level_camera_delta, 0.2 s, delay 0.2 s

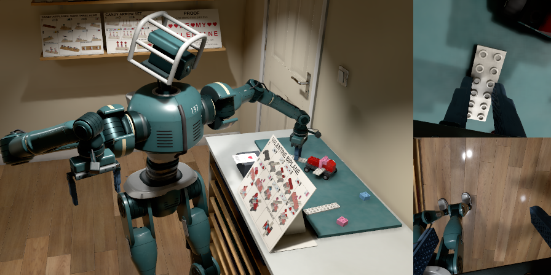R -295 720 1039, 0 100 0, -85 0 -52, 110. L 463 1101 1931, 0 100 -1, -50 -1 -87, 25. Base. Camera 1136, 1 46 89, 100 -1 0

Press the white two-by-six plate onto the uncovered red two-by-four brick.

R500500500 L506460489501481501490
